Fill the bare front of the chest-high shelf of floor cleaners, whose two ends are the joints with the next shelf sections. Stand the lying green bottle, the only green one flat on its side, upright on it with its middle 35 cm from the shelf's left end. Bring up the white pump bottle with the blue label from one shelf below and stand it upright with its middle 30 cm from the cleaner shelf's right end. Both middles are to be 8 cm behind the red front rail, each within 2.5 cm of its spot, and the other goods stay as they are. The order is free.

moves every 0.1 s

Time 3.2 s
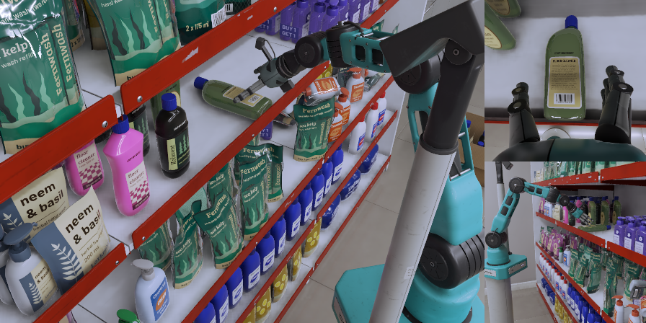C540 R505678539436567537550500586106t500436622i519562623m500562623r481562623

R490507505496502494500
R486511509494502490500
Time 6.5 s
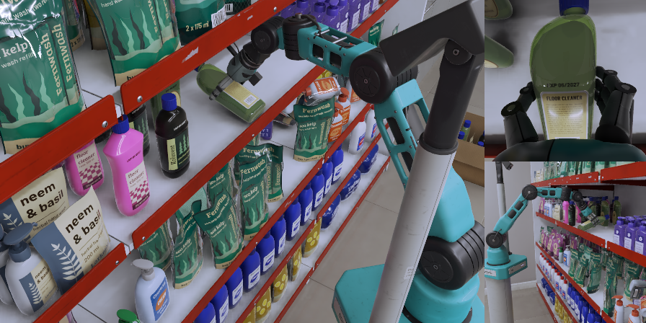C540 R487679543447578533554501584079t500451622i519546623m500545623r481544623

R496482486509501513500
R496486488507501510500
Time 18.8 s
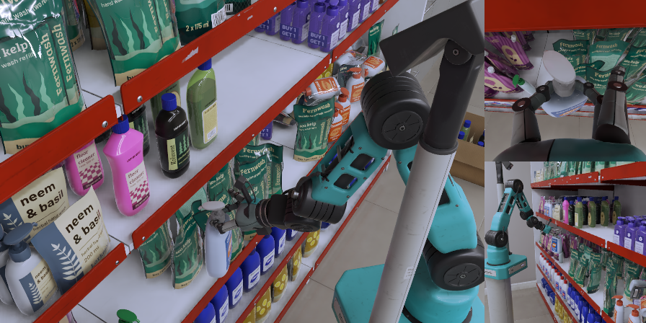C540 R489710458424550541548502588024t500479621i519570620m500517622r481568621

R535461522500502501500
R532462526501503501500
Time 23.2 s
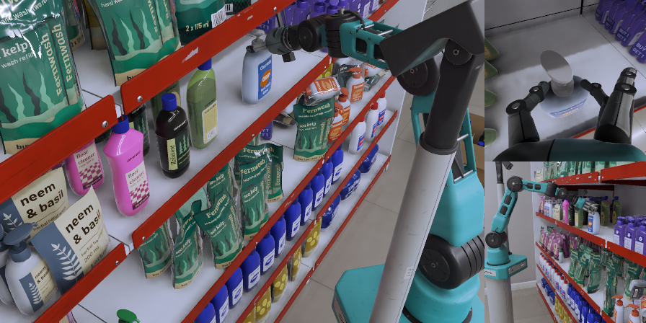C540 R511656557446548569579500562045t500468621i519579614m500528623r481578615

Rt500501500i500506495r500506495
R502500498t500498500m500505500
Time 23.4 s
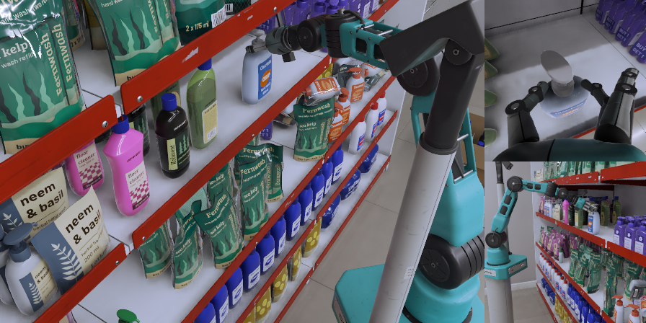C540 R511656557446548569579500562047t500467621i519582613m500529623r481583612

R505499494t500494500i500505495m500508500r500502498
R511498486t500497500i500503498m500504500r500503497
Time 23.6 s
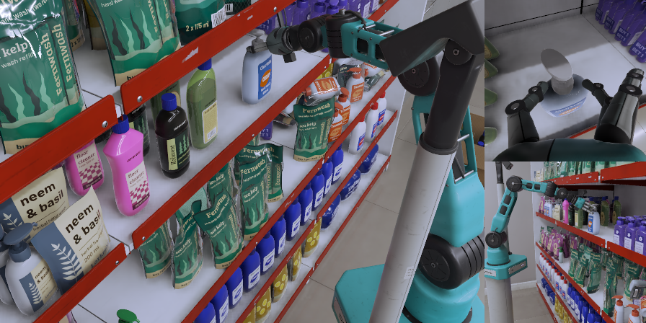C540 R512656556446548569579500562052t500466621i519585610m500532623r481583611

R518496476t500495500m500505500
R526495466t500498500i500502498m500502500
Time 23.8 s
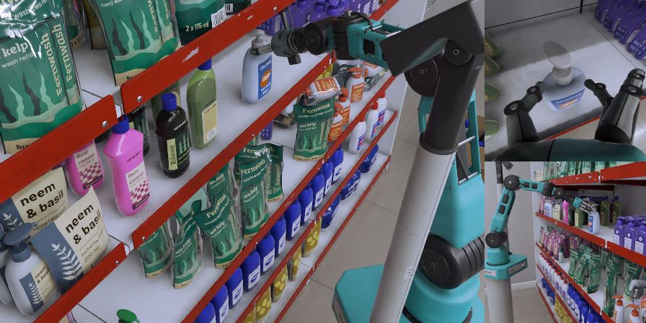C540 R514656553446548569579500562056t500464621i519585610m500535623r481582612

R531495460t500495500i500501499m500505500
R533495458t500493500m500507500
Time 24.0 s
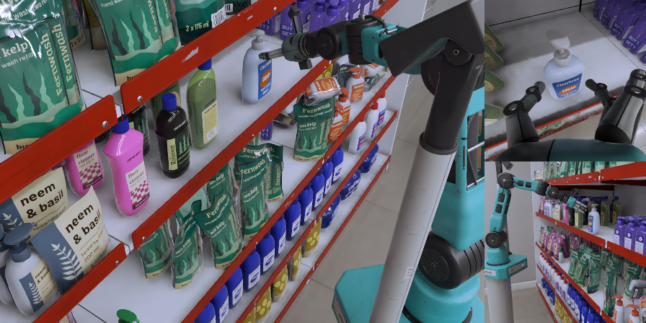C540 R522655543446548569579500562060t500462621i519586609m500537623r481582612

R532496458t500490500m500510500
R527497465t500488500m500512500
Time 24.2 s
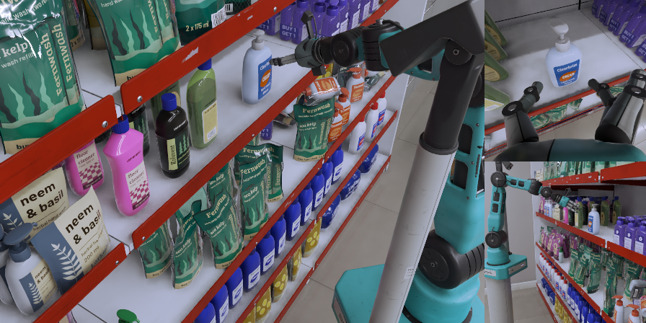C540 R528654534446548569579500562069t500458622i519586608m500542623r481582612

R519498475t500487500m500512500
R511499486t500489500m500512500
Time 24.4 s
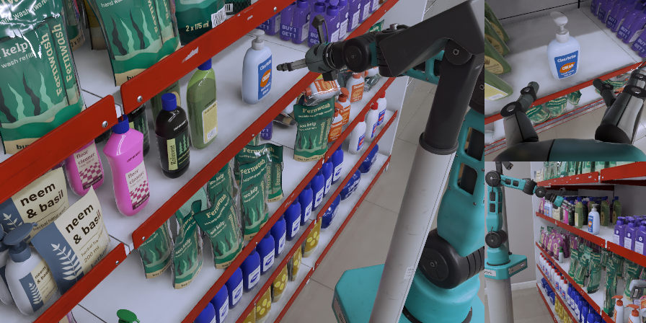C540 R533654529446548569579500562083t500451622i519586608m500549623r481582612

Rt500489501m500512500
Rt500489500m500510500
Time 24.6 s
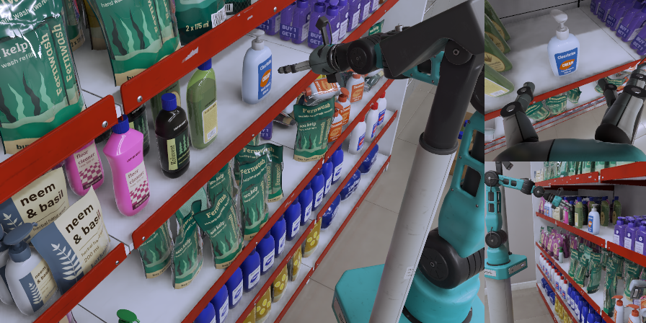C540 R534653527446548569579500562094t500446622i519586608m500555623r481582612

hold
Rt500494499
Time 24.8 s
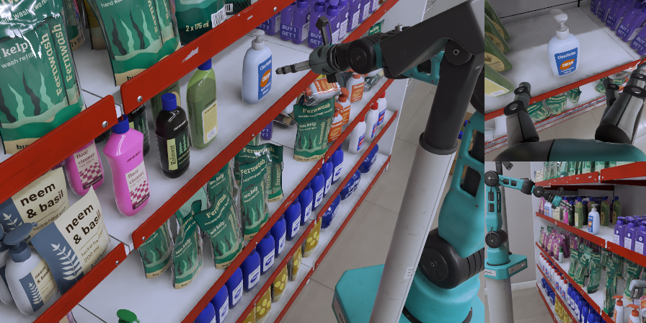C540 R534653527446548569579500562106t500440622i519586608m500562623r481582612

hold
hold
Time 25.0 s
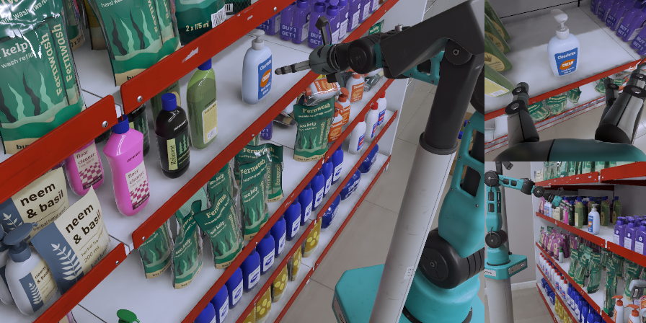C540 R534653527446548569579500562106t500437622i519586608m500563623r481582612

hold
hold
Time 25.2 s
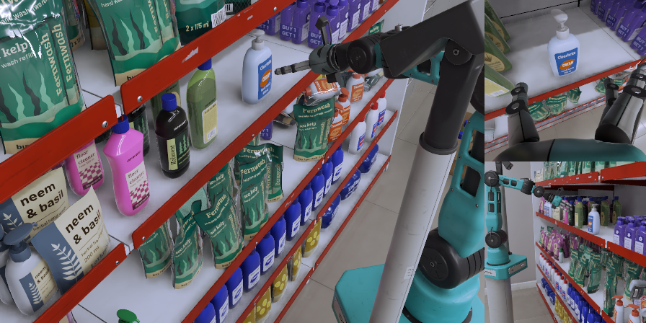C540 R534653527446548569579500562106t500436621i519586608m500563623r481582612

hold
hold
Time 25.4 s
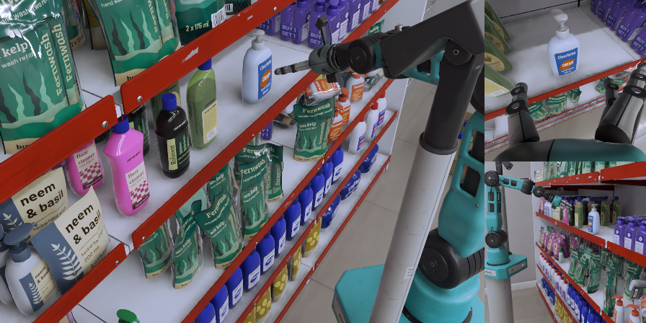C540 R534653527446548569579500562106t500435621i519586608m500563623r481582612

hold
hold
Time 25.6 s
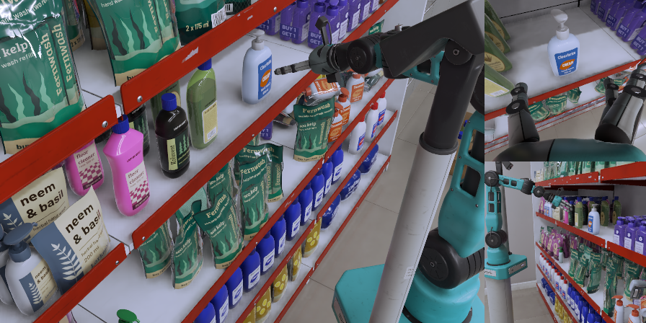C540 R534653527446548569579500562106t500435621i519586608m500563623r481582612

hold
hold
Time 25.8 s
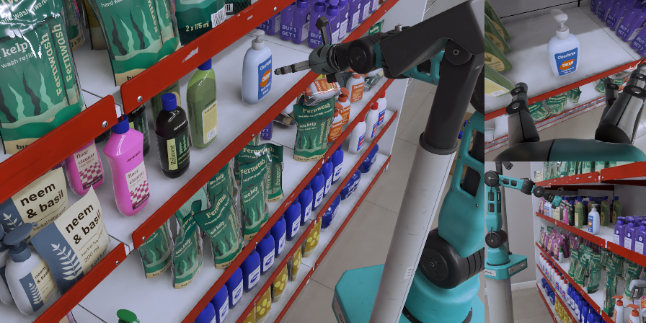C540 R534653527446548569579500562106t500435621i519586608m500563623r481582612

done
